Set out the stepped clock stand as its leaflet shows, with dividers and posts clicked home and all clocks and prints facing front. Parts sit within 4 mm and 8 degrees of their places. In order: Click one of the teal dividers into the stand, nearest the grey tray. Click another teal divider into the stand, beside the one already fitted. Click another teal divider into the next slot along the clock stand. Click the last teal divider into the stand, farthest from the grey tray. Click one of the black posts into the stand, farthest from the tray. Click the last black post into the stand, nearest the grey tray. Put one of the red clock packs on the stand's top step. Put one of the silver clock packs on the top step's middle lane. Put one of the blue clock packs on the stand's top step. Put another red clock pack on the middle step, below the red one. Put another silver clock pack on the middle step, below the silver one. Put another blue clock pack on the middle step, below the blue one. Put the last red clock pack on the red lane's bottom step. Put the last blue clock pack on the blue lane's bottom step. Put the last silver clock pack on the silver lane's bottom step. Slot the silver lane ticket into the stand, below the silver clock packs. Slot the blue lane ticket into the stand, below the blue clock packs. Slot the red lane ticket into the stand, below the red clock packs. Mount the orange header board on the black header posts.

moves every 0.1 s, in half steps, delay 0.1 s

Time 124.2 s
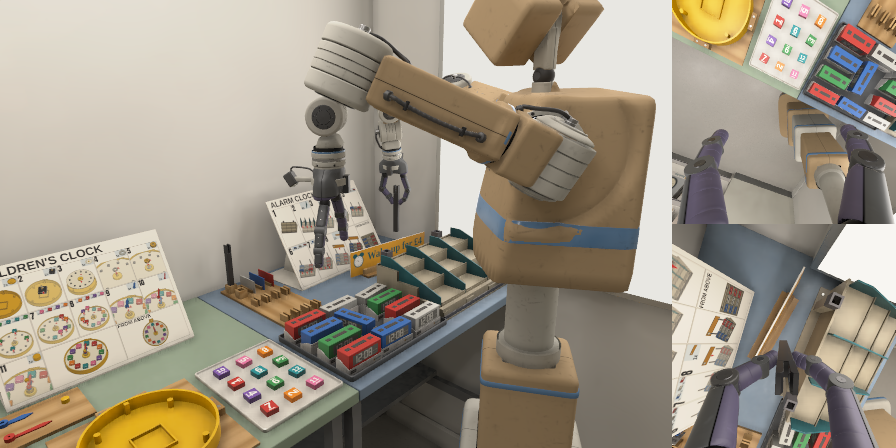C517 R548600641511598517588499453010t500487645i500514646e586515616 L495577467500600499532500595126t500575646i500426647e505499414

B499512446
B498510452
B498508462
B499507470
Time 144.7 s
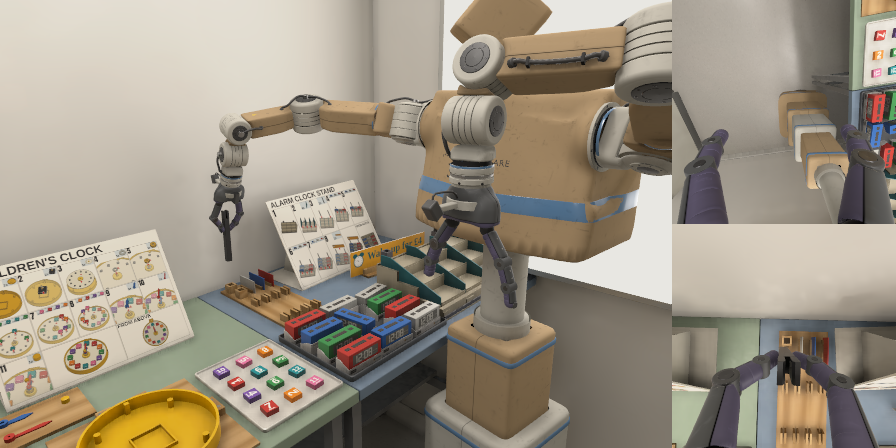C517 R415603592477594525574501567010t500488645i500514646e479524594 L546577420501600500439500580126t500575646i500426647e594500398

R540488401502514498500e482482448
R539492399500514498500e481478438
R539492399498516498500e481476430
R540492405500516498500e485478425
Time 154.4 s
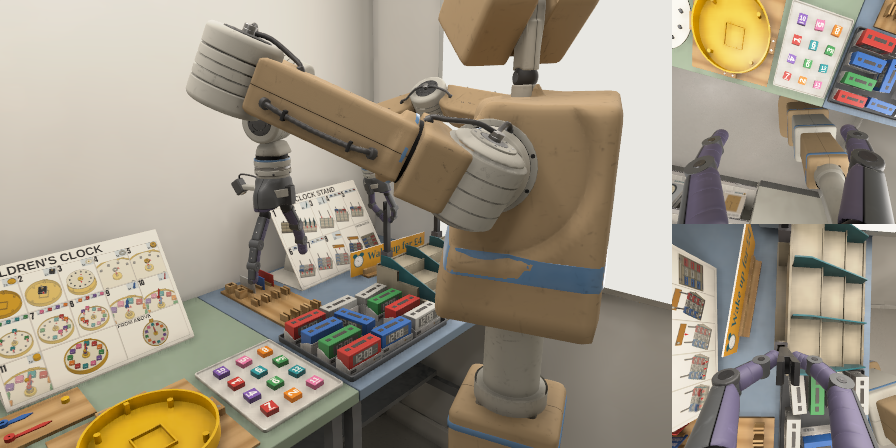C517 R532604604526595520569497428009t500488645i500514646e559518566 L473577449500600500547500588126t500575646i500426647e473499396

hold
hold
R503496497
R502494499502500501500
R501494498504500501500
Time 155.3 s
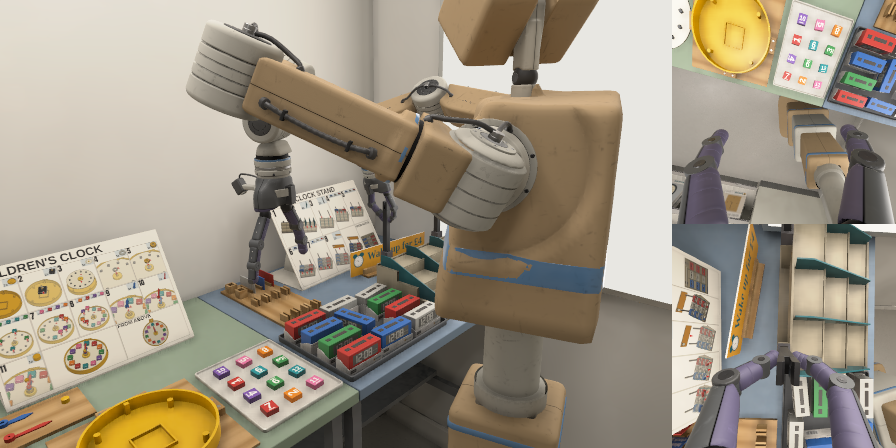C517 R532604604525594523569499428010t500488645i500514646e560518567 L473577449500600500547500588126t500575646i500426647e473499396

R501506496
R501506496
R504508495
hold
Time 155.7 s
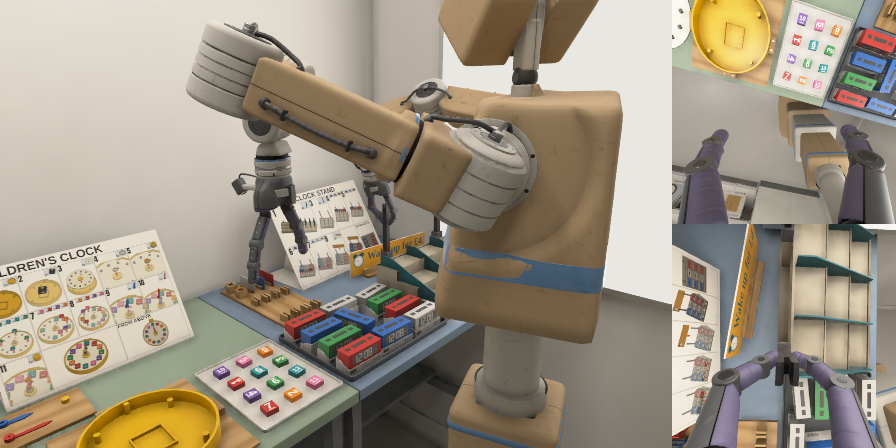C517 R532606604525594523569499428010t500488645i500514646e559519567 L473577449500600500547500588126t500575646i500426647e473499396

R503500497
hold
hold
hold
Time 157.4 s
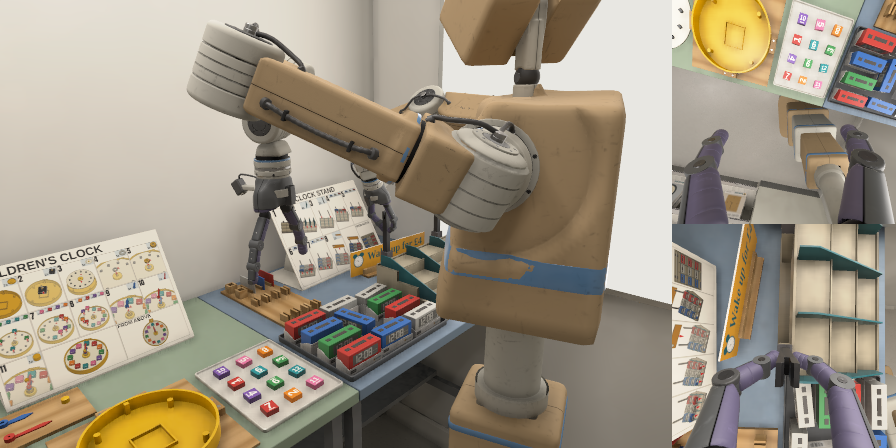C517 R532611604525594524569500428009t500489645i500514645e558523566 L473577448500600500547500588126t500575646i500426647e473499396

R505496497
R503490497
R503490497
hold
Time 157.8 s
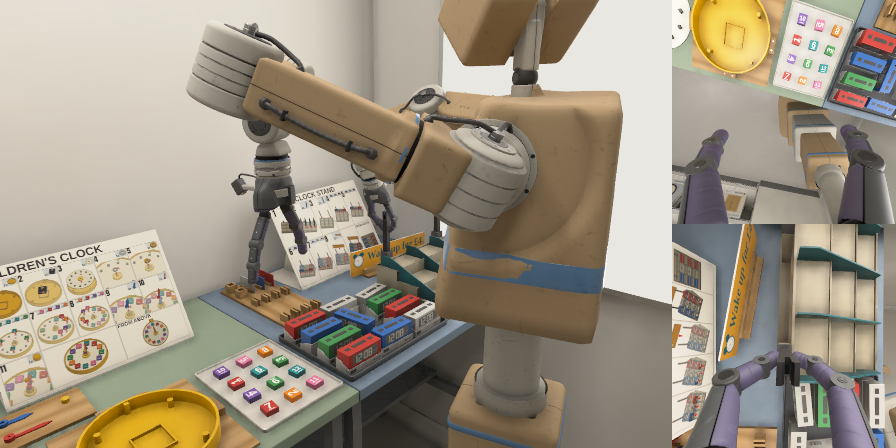C517 R532611604525594523569499428009t500489645i500514646e559523567 L473577449500600499547500588126t500575646i500426647e473499396

hold
hold
R504494495t500522488i500467482
Rt500508497i500488496
R501496496t500499500i500501500
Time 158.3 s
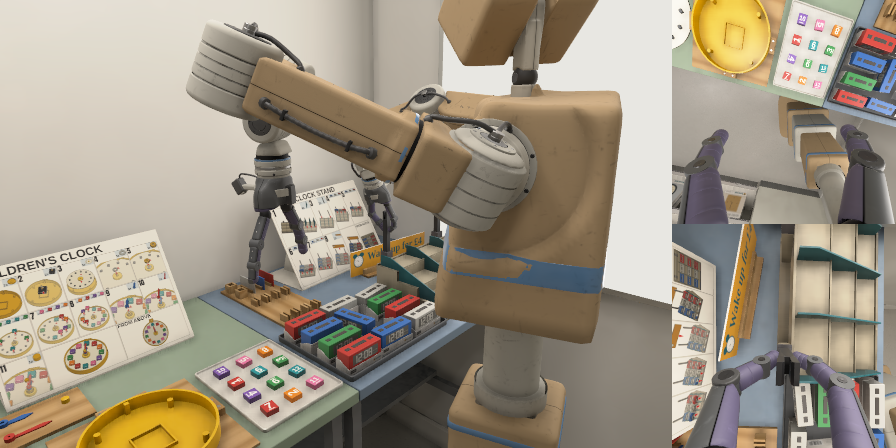C517 R532611604525594523569500428009t500489645i500514646e559522567 L473577449500600499547500588126t500575646i500426647e473499396

Rt500497500i500503500
Rt500495500i500504500
Rt500490500i500507500
Ri500508500
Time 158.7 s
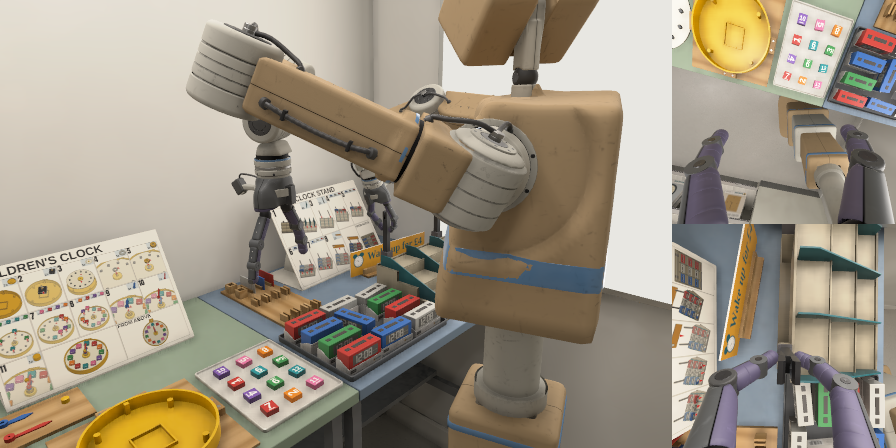C517 R532611604525594524569500428020t500483646i500519646e559522567 L473577449500600500547500588126t500575646i500426647e473499396

Ri500504500
R506492495i500501500
R506478495
R504464495
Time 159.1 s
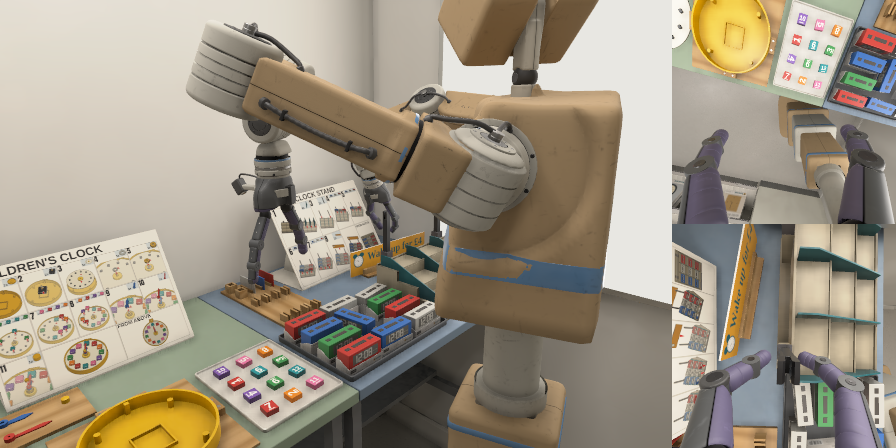C517 R532610604525594524569500428030t500477646i500524646e559522567 L473577449500600499547500588126t500575646i500426647e473499396

R501452496
R503444497
R503440497
R503442497
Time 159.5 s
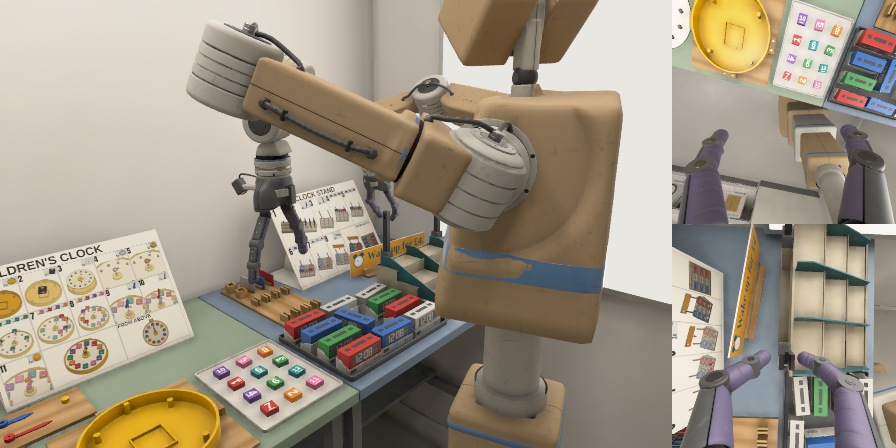C517 R532600604525594524569500428030t500477646i500523646e560517567 L473577449500600499547500588126t500575646i500426647e473499396

R503454497
R503466497
hold
R504494495
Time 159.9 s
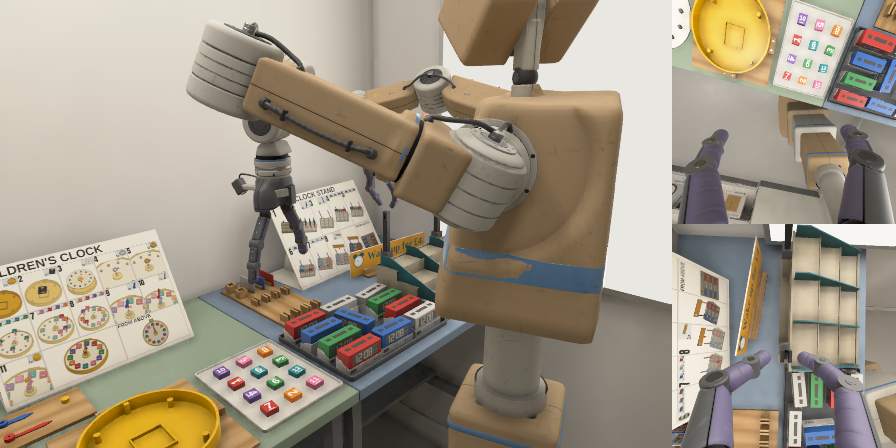C517 R532592605525594524569500428030t500477646i500523646e561511565 L473577449500600500547500588126t500575646i500426647e473499396

hold
hold
R511496484500514500500t500494500i500506500
R517496472499530502500
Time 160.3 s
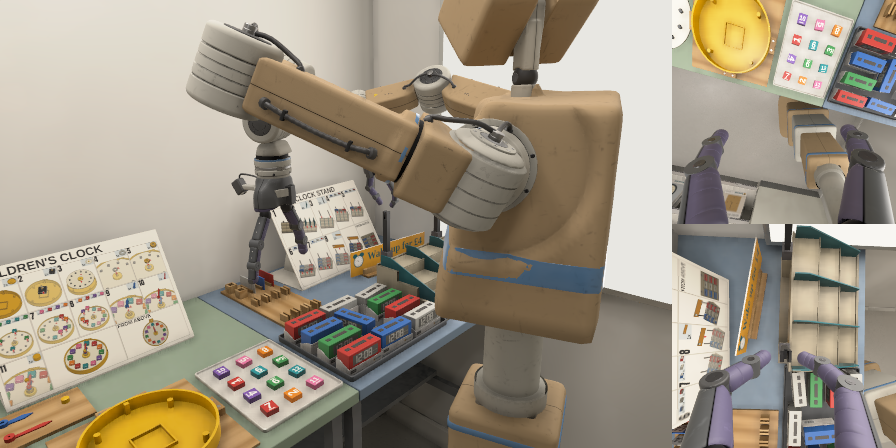C517 R533592604526594522566500425032t500476646i500524646e561511565 L473577449500600499547500588126t500575646i500426647e473499396

R522496461499542502500
R527498452499552502500
R528498448500556500500
R530496448500554500500
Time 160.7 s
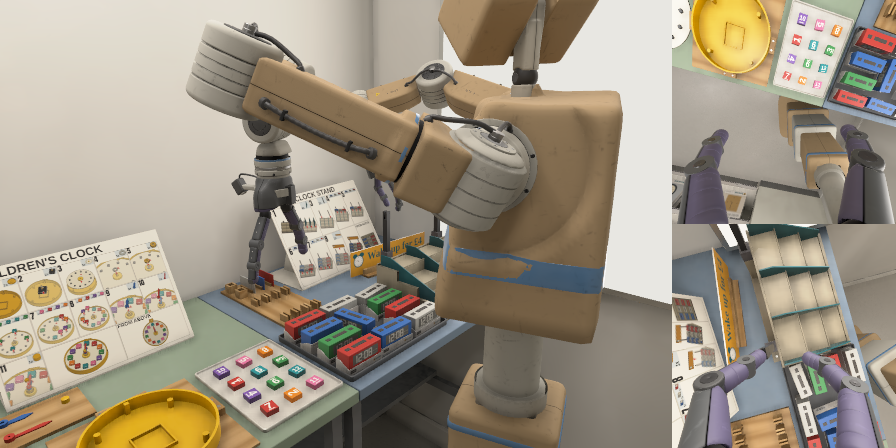C517 R537592594531594512535501406042t500471646i500529646e562507565 L473577449500600499547500588126t500575646i500426647e473499396

R526496453499548502500
R522498461498542501500
R517498470498532499500e502494499
R515498477498524499500e501490496
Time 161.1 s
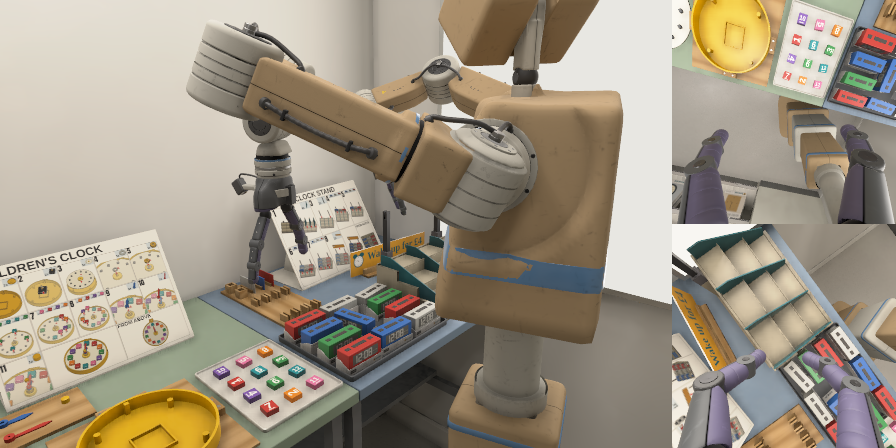C517 R542592586532595502504501400042t500471646i500529646e566505567 L473577449500600499547500588126t500575646i500426647e473499396

R508496486500512500500e497494495
R504496493500504500500
hold
hold
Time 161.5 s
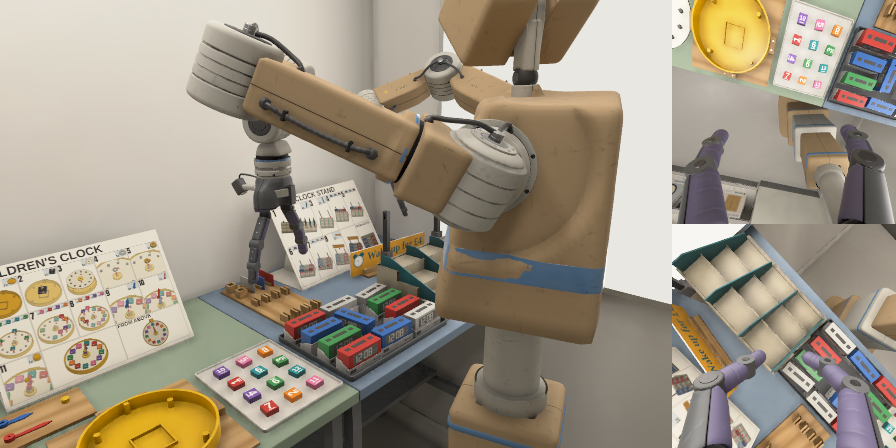C517 R543591585532595500499500400042t500471646i500529646e567504567 L473577449500600500547500588126t500575646i500426647e473499396

hold
hold
hold
R501498496
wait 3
B497502498
B488505493
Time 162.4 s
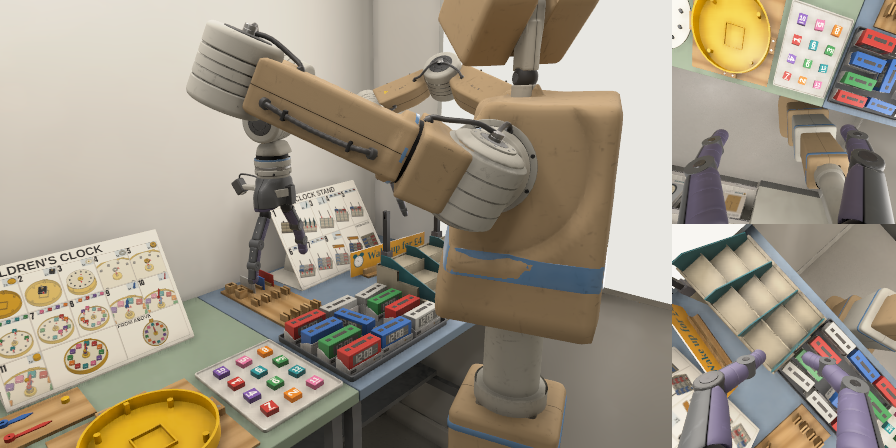C517 R543592585532595500499500400042t500471646i500529646e567504567 L473577449500600499547500588126t500575646i500426647e473499396

B481509489
B482508490
hold
R498500501
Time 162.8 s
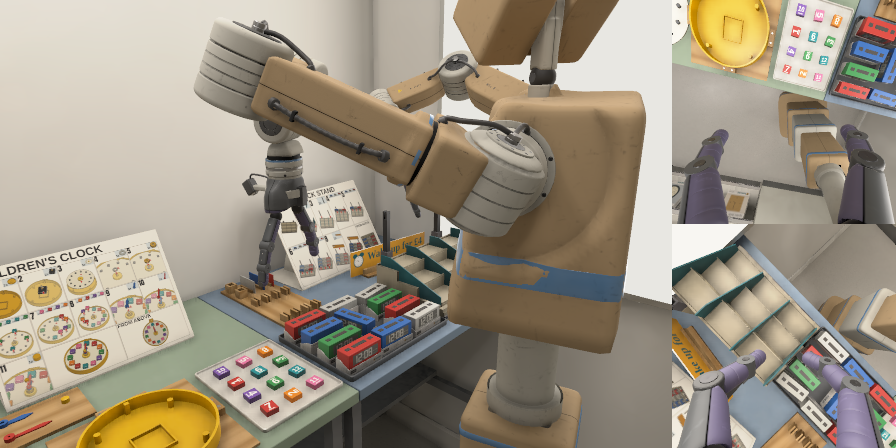C517 R552591578532595499496501400042t500471646i500529646e575504561 L479576444500600500549500587126t500575646i500426647e476499393

hold
hold
hold
hold
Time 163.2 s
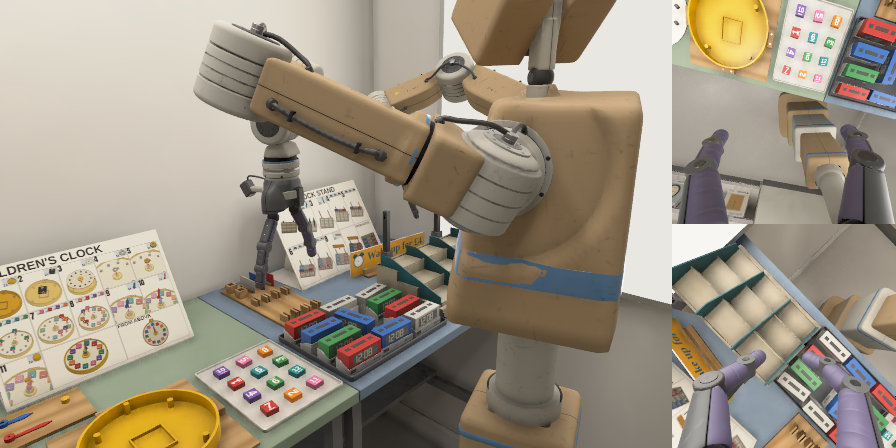C517 R550592580533595499496500400042t500471646i500529646e575504561 L477577446500600499549500587126t500575646i500426647e476499393

hold
hold
hold
R500508485500514500500
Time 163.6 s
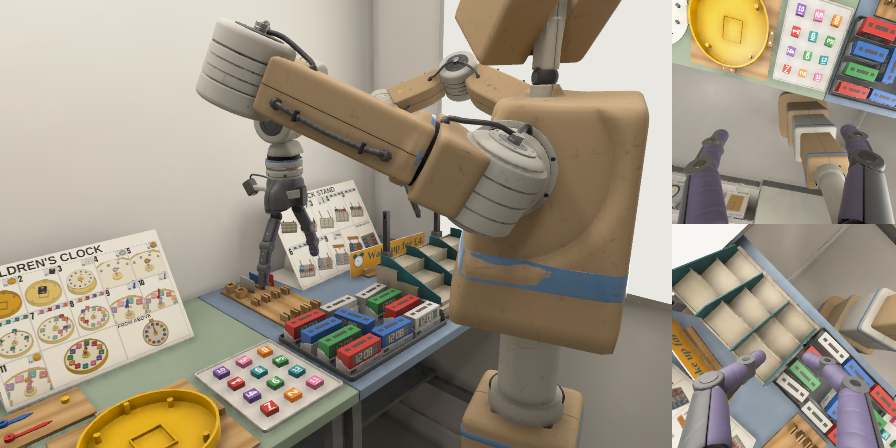C517 R551592580532595499496500400042t500471646i500529646e574504561 L478577446500600500549500587126t500575646i500426647e476499393

R501518471502532501500e497512503
R502530459501548502500e504516509
R503536451499558502500
R501540449499564502500
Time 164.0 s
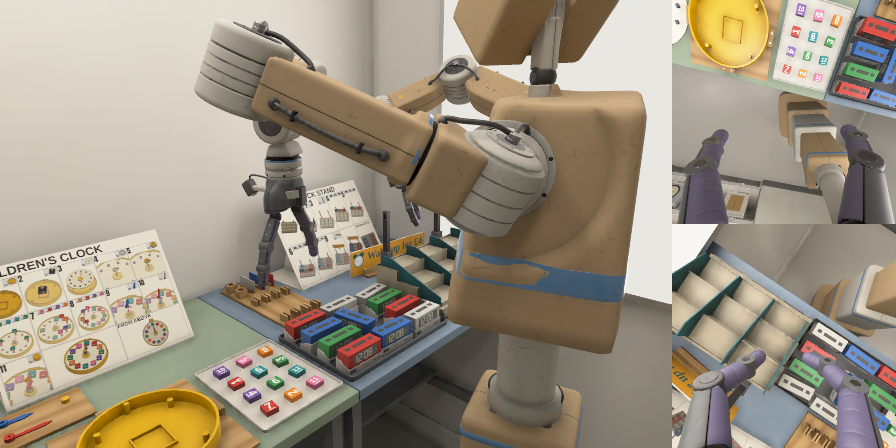C517 R551597573530595491470501405042t500471646i500529646e576506562 L478577446500600500549500587126t500575646i500426647e476499393

R499540450499564502500
R496542453501564502500
R495540457501564502500
R492540461501564502500
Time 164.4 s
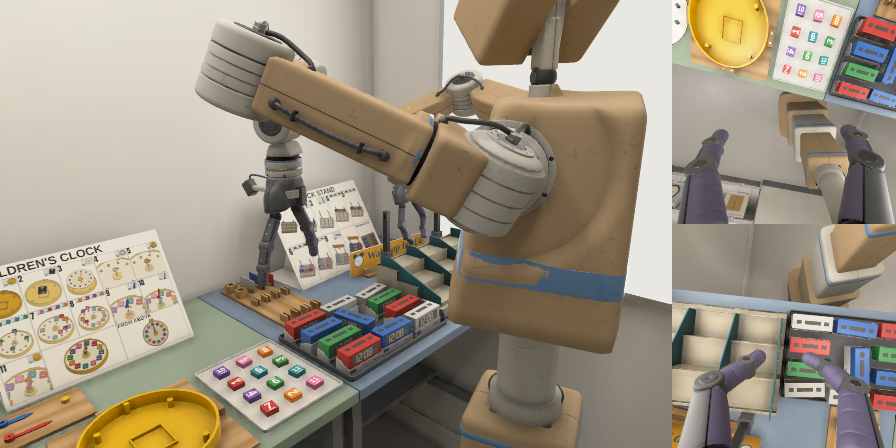C517 R549608562521595478425501434042t500471646i500529646e583516569 L478577446500600500549500587126t500575646i500426647e476499393

R489540464501564502500
R486542467499566502500
R485540471499564502500
R486540476501564502500
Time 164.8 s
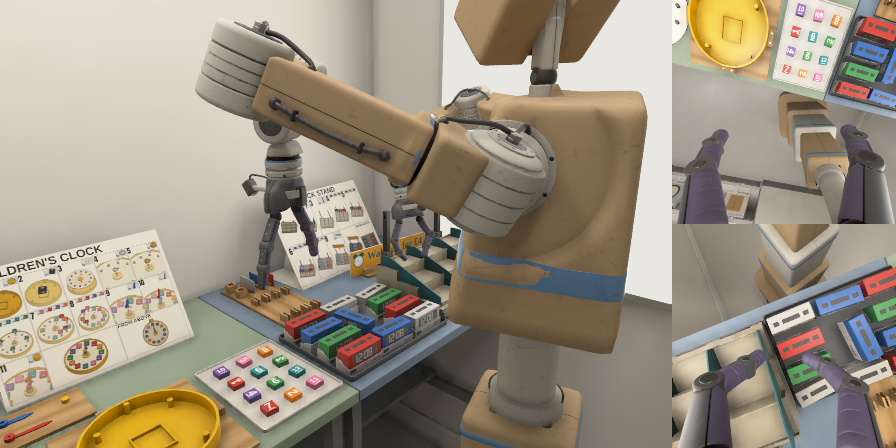C517 R546616556510595472404501471042t500471646i500529646e587523572 L478577446500600500549500587126t500575646i500426647e476499393

R487540480501564502500
R488540482502564501500
R487540486502564501500
R488542491502566501500
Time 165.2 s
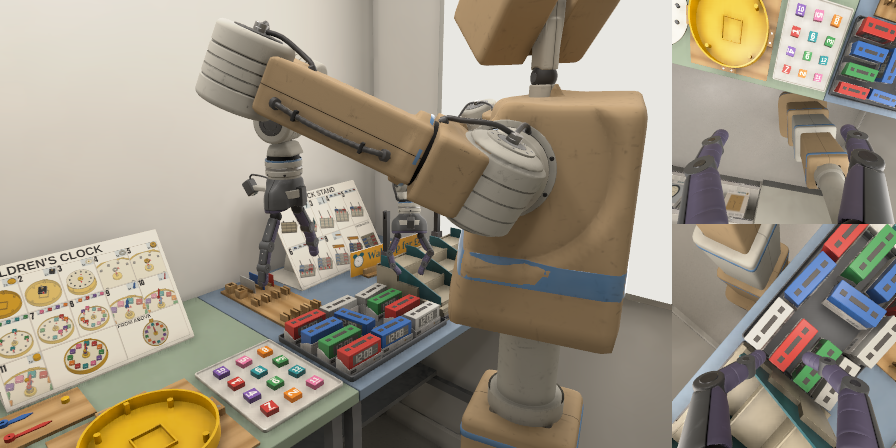C517 R542627552495596472403502524042t500471646i500529646e594534574 L478577446500600500549500587126t500575646i500426647e476499393

R489540493502562501500e512528501
R491534496502554501500e506520500
R491528496502548501500
R493520496501536502500
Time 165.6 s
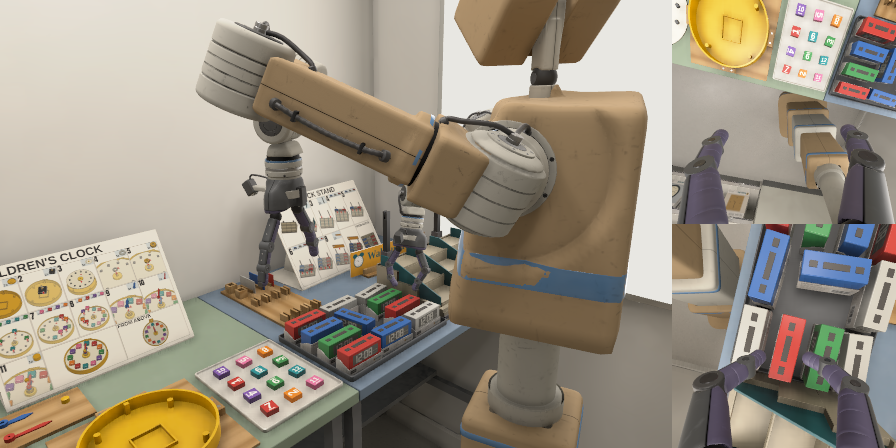C517 R539635551485596478421502562042t500471646i500529646e596539574 L478577446500600500549500587126t500575646i500426647e476499393

R497514497501526502500
R499506498502514501500
hold
hold
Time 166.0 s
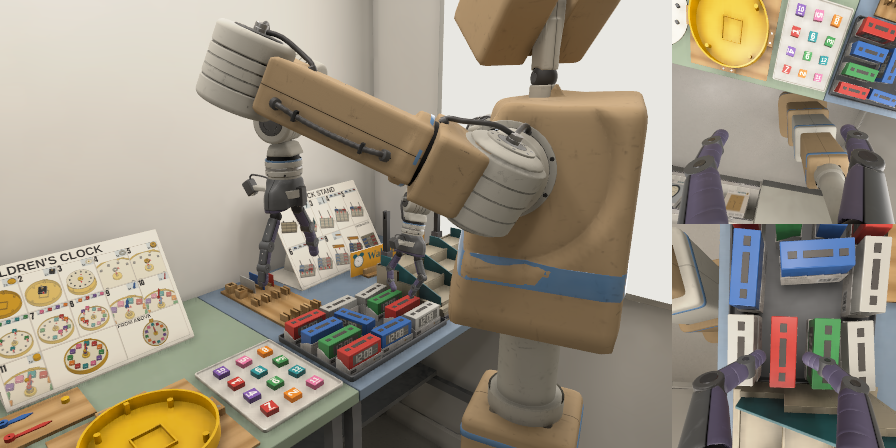C517 R538638551481596481430501571042t500471646i500529646e597541574 L478577446500600499549500587126t500575646i500426647e476499393

hold
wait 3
R502510499
R504522499
R503524497502498501500
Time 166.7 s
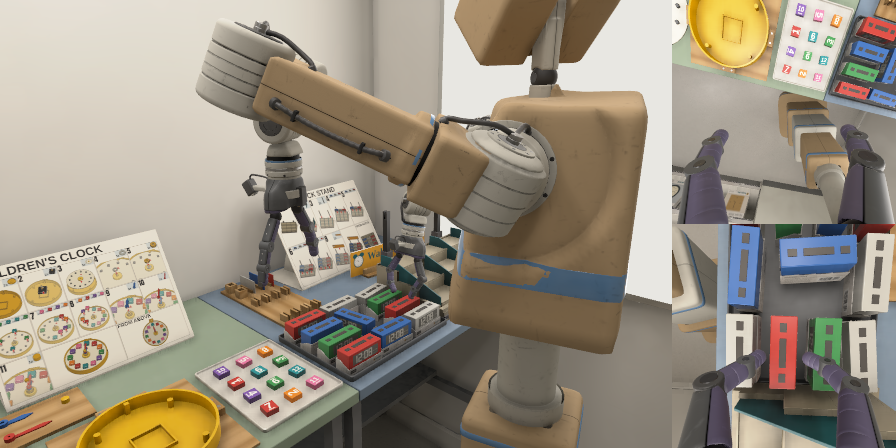C517 R539641552482596481430501571042t500471646i500529646e597542574 L478577446500600500549500587126t500575646i500426647e476499393

R501520496
R501516498
R502516499
R503516497
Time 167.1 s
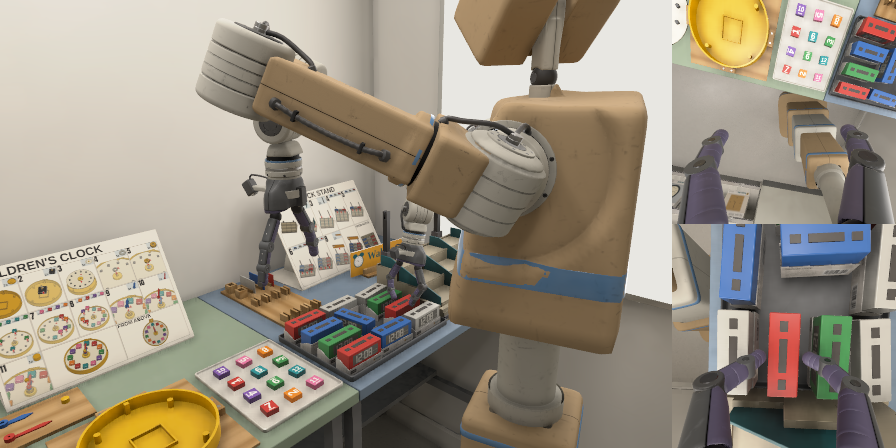C517 R539645552482596481429500571042t500471646i500529646e595545573 L478577446500600499549500587126t500575646i500426647e476499393

R501514496
hold
R501500498
hold
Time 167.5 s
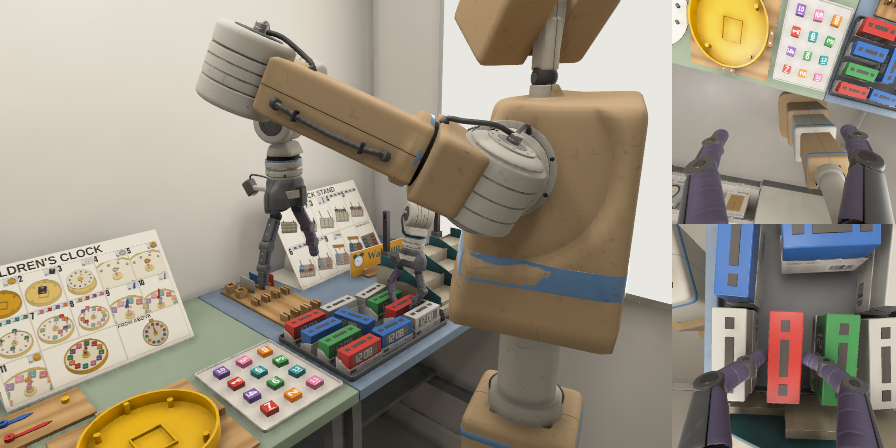C517 R539647551481596482429500571040t500471646i500528646e595546573 L478577446500600500549500587126t500575646i500426647e476499393

Ri500502501
Rt500504501i500497501
Ri500496501
Rt500504500i500496500
Ri500497499
Rt500507498i500490497
Rt500512496i500484495
Rt500513496i500482494
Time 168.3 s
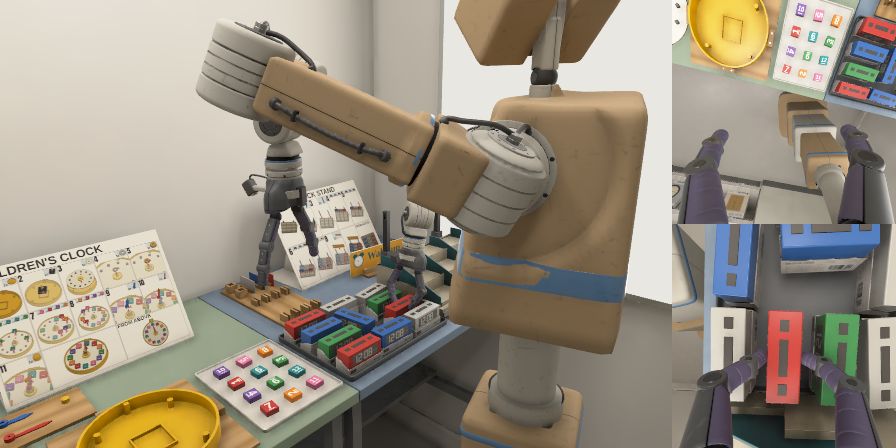C517 R539647552481596482429500571036t500473646i500526647e595546573 L478577446500600499549500587126t500575646i500426647e476499393

Rt500513496i500481494
hold
hold
R501484498
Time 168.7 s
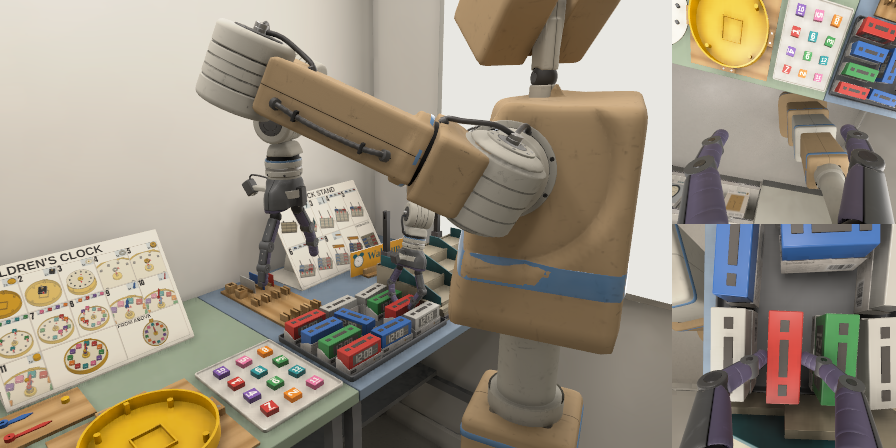C517 R539648552481596482429500571034t500475646i500525646e595546573 L478577446500600499549500587126t500575646i500426647e476499393

R501468498
R501452496
R501436496
R501416498e513456507
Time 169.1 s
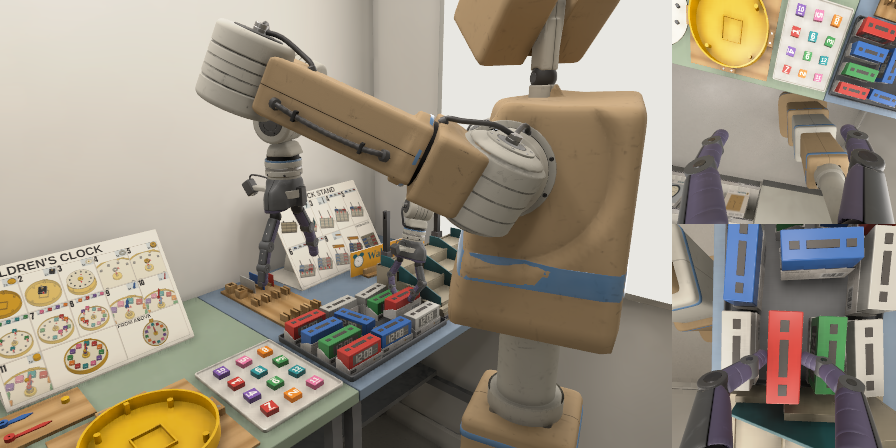C517 R539638552481596481429500571034t500474646i500525646e598542574 L478577446500600499549500587126t500575646i500426647e476499393

R502400499500498500500e514448508
R518406494498490499500e521450508
R539420492499480498500
R563450490499462498500
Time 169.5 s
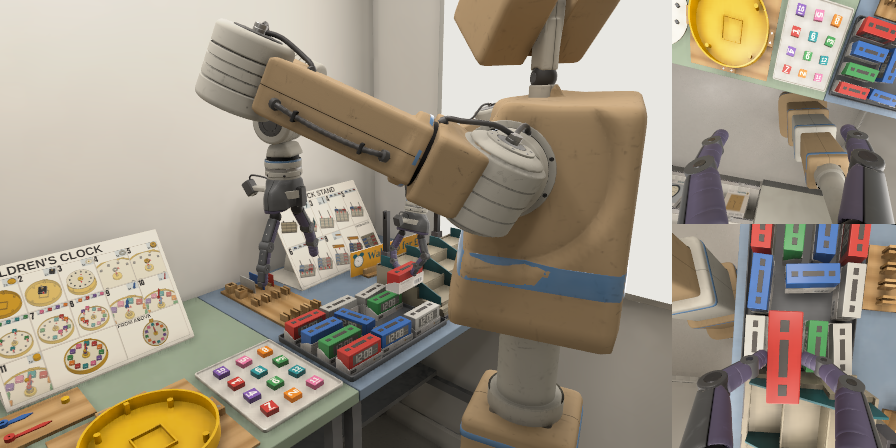C517 R543619551482596480424500565034t500474646i500525646e604531576 L478577446500600499549500587126t500575646i500426647e476499393

R582476488499444496500
R590490486499436496500
R594492487499434498500
R590494495499436498500
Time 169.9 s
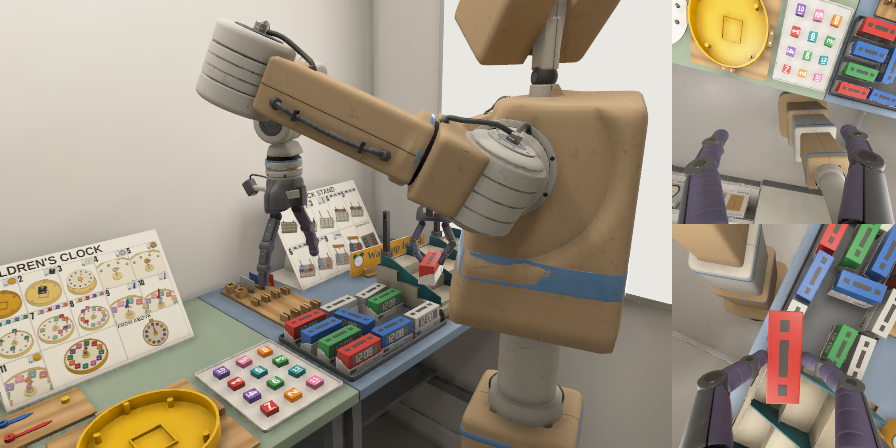C517 R562616549494596474404501527034t500474646i500525646e615530576 L478577446500600499549500587126t500575646i500426647e476499393

R587494506499436496500
R578494516499436496500
R574494526501434496500
R569494537501434496500e513490497
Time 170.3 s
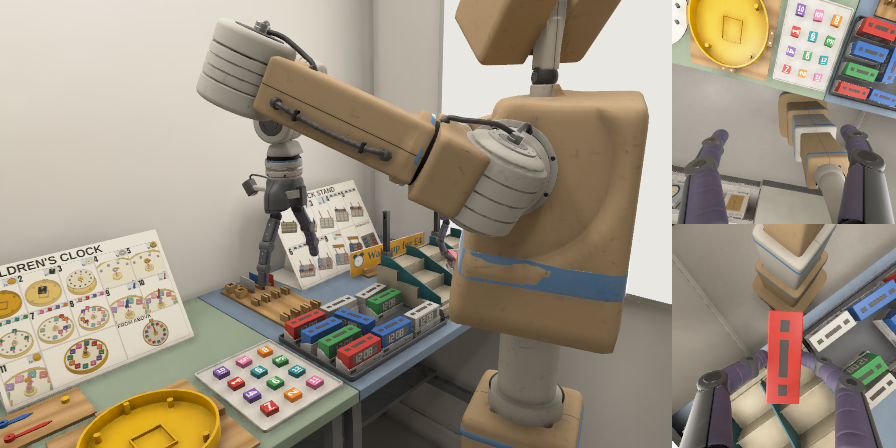C517 R577615552506596474401502485034t500475646i500525646e622530575 L478577446500600500549500587126t500575646i500426647e476499393

R564494546501434496500e507482498
R559494553501434496500e502480499
R551494557503436497500e498474499
R545492564503436497500e490472499
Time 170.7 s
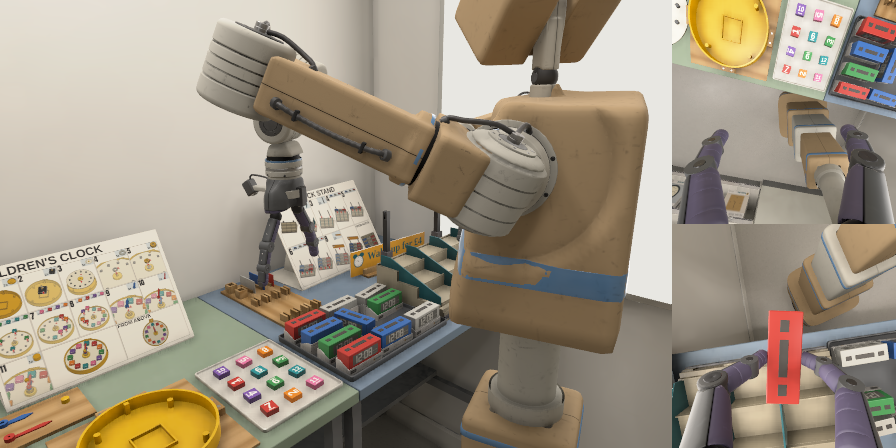C517 R592615565519596482423503436034t500474646i500525646e626526574 L478577446500600499549500587126t500575646i500426647e476499393

R540492568503436497500e490476499
R534492575505434497500e490482499
R527492579505436497500e494488500
R519492586504436499500e487490501
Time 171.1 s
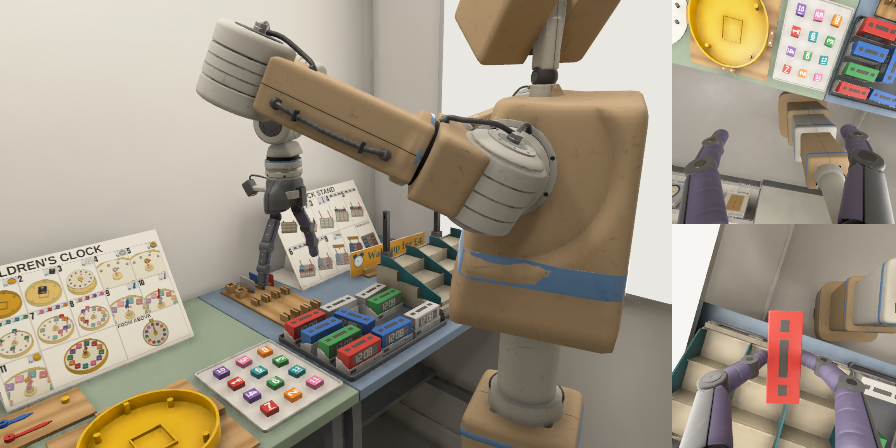C517 R599614581526596494461505408034t500474646i500525646e626522574 L478577446500600500549500587126t500575646i500426647e476499393

R514492590504434499500
R502492594504434499500e487498503
R494492595506436500500e480508505
R480492598506438500500e469508506
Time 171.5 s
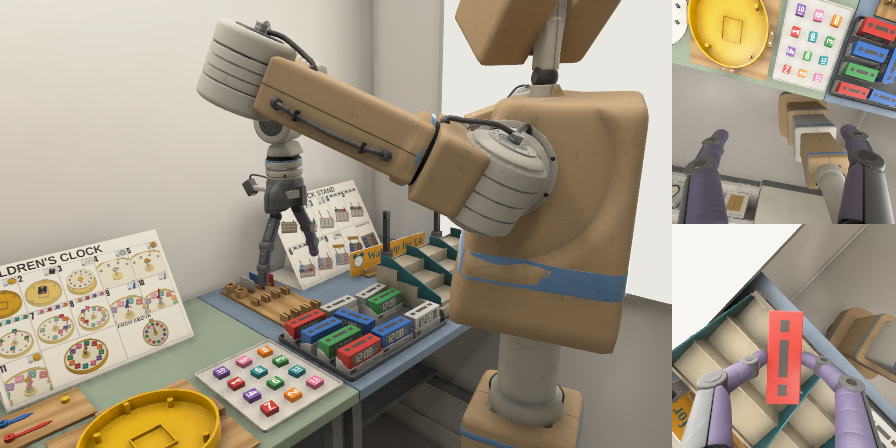C517 R600613602525596508508507401034t500474646i500525646e624523574 L478577446500600500549500587126t500575646i500426647e476499393

R472492598504440499500e457504507
R466492597504444501500e455510507
R464492596506444502500e451512506
R469494585506450502500e451510504
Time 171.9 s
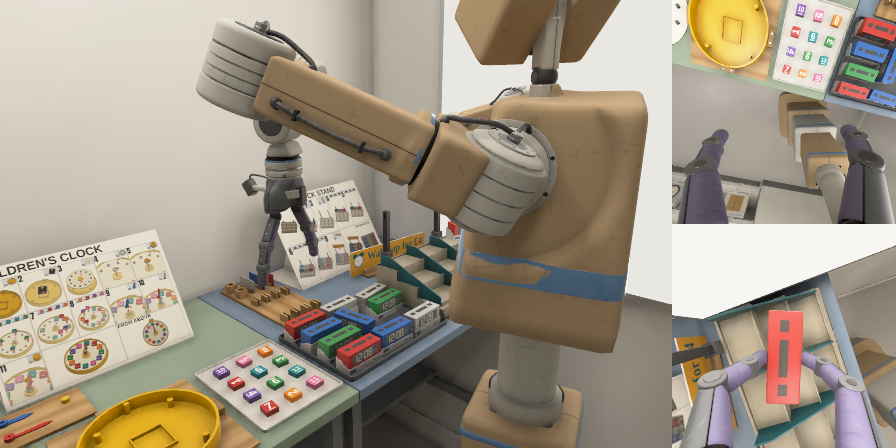C517 R593613623519596519548508412034t500474646i500525646e615524576 L478577446500600500549500587126t500575646i500426647e476499393

R473492571504458501500e452510502
R478492554504466501500e456514501
R484494537504476501500e467516502
R492494521504488501500
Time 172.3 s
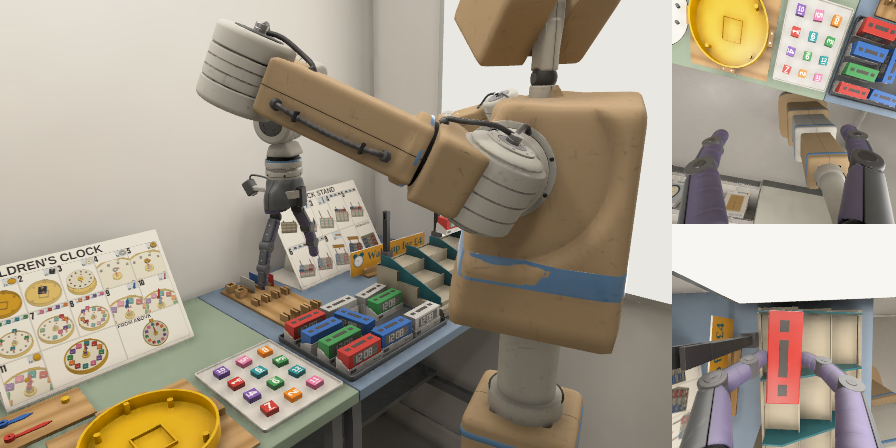C517 R588612635513596524567509426034t500474646i500525646e608526576 L478577446500600499549500587126t500575646i500426647e476500393

hold
hold
hold
hold
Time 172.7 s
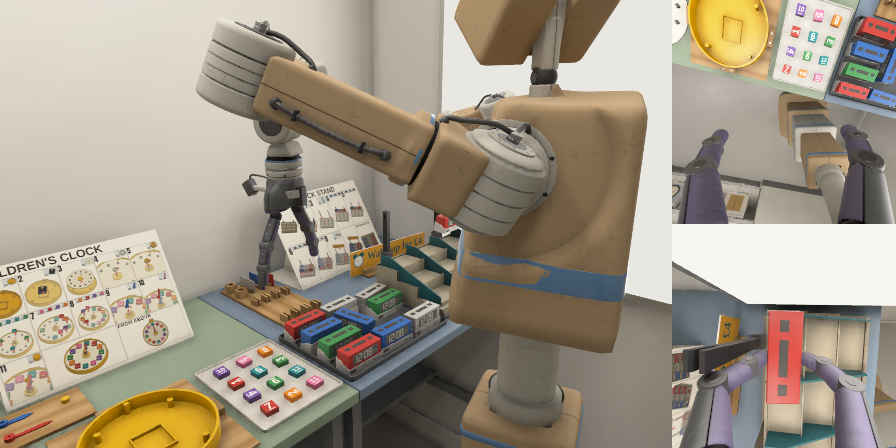C517 R587612637512596525569510428034t500474646i500525646e606527576 L478577446500600499549500587126t500575646i500426647e476499393

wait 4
R502496492
hold
hold
hold
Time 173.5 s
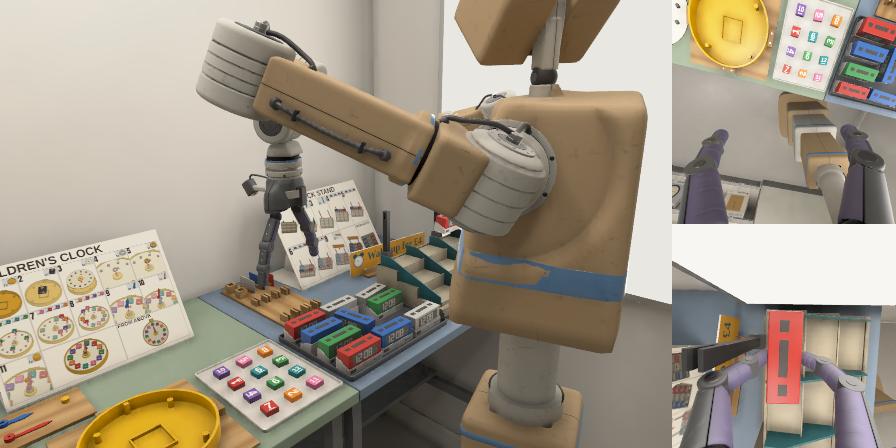C517 R587612637512596525569510428034t500475646i500525646e606527576 L478577446500600499549500587126t500575646i500426647e476499393

R500510494
R500526494502498499500
R500534494
R502532494
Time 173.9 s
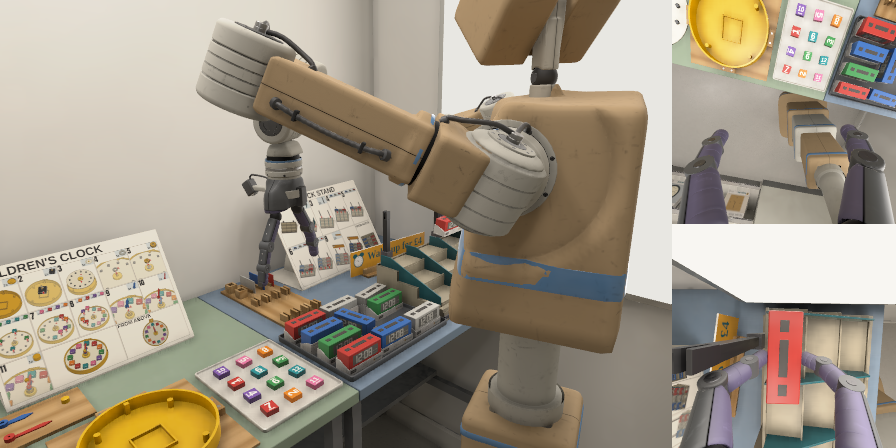C517 R587616637513596526570510429034t500474646i500525646e605530576 L478577446500600500549500587126t500575646i500426647e476499393

R502522494
R502514494
R502510494
R501508496
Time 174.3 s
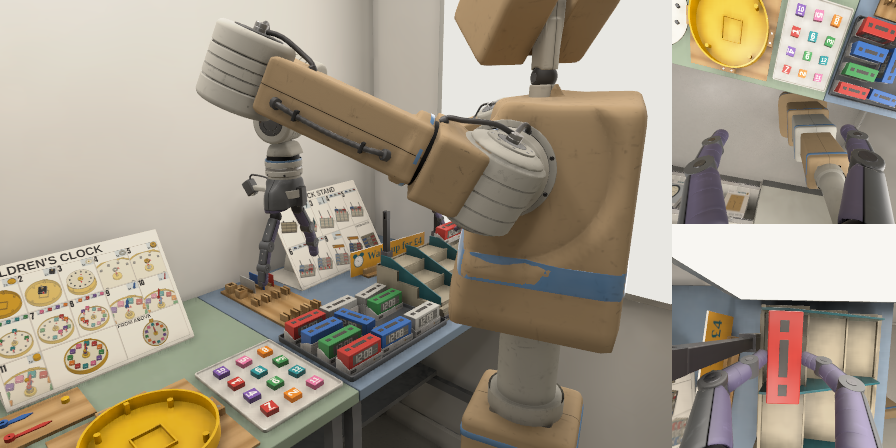C517 R587622637513596526570510429034t500475646i500525646e605532576 L478577446500600499549500587126t500575646i500426647e476499393

R501502496
hold
hold
Rt500506498i500491498
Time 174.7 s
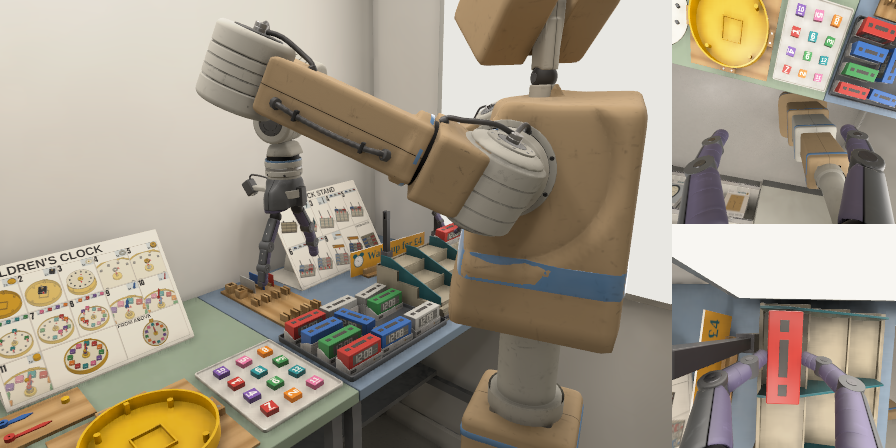C517 R587623637513596526570510429034t500474646i500525646e604533576 L478577446500600499549500587126t500575646i500426647e476499393

Rt500499500i500499500
Rt500498500i500502500
Rt500497500i500504500
Ri500503500
hold
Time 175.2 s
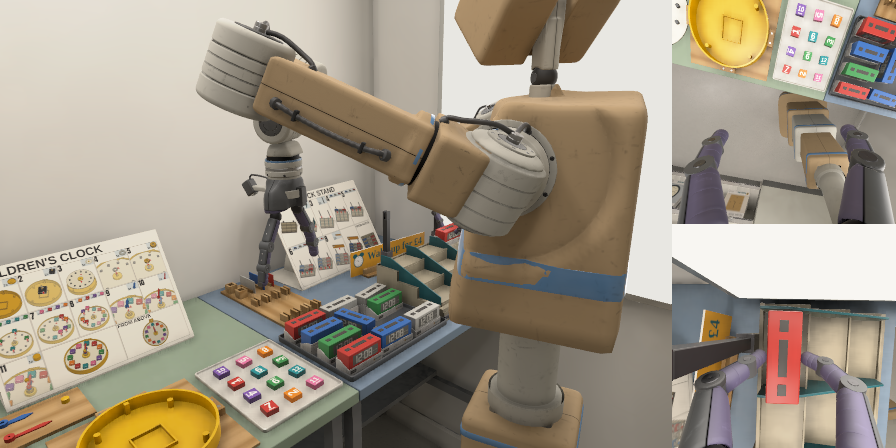C517 R587623637513596526570510429040t500471646i500527646e604533576 L478577446500600499549500587126t500575646i500426647e476499393

hold
hold
R502478494t500499500i500502500
R502458494
R503442488t500499500
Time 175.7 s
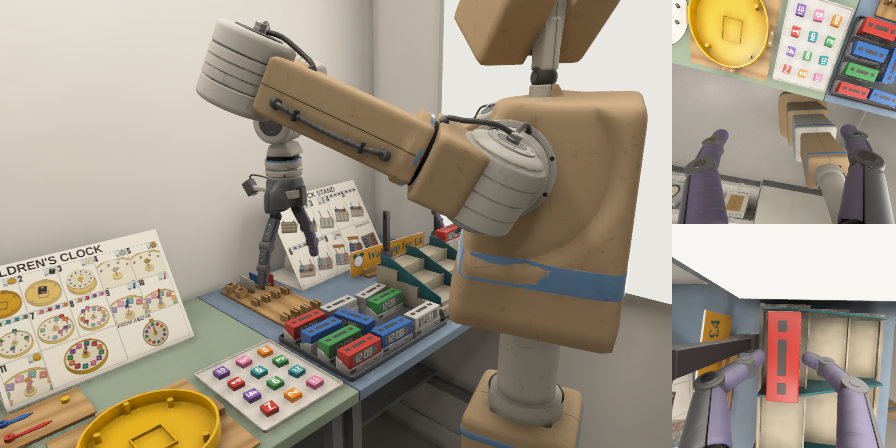C517 R587620637512596526570511429042t500470646i500529646e606531576 L478577446500600499549500587126t500575646i500426647e476499393

R505438474498500499500t500499500
R509462440496500501500
R513490410496500501500
R517508397494500500500
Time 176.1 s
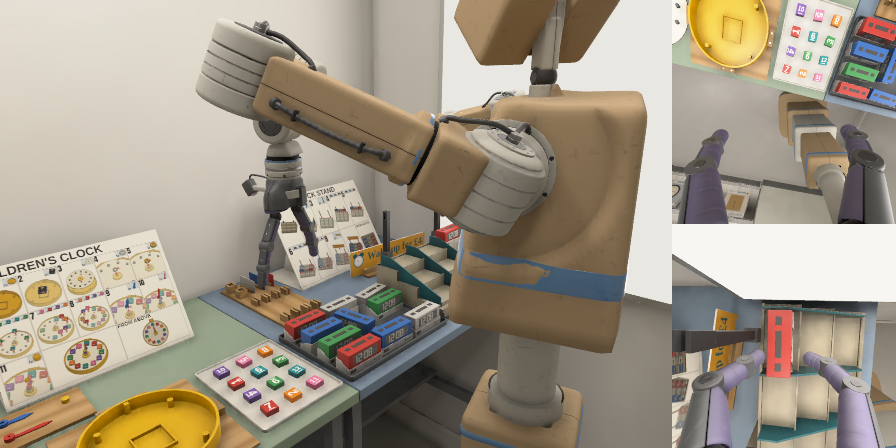C517 R588611631512596526570510429044t500469646i500530646e614526576 L478577446500600499549500587126t500575646i500426647e476499393

R515516394493500502500
R511520393493500502500
R510522391491500502500 L501498496
R503520393491500502500
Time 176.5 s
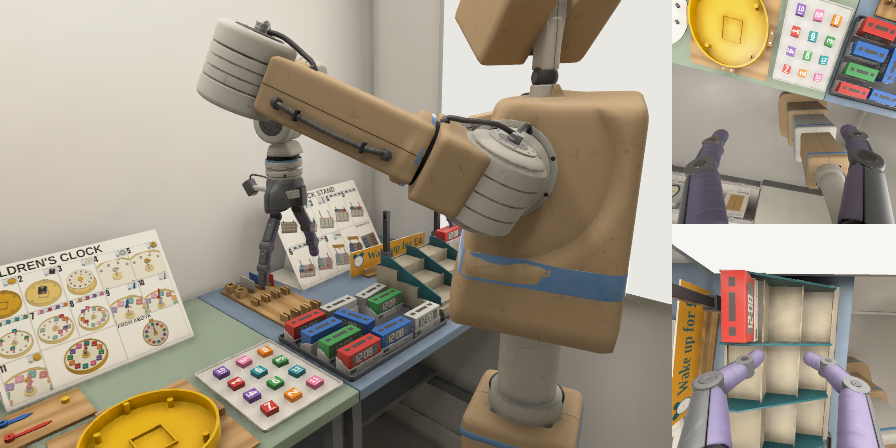C517 R590615609510597523570509429045t500469646i500530646e628529574 L478577446500600499549500587126t500575646i500426647e476499393

R495522391491500504500
R487524391491500504500
R480526395489500503500
R471528397489500503500e451496512
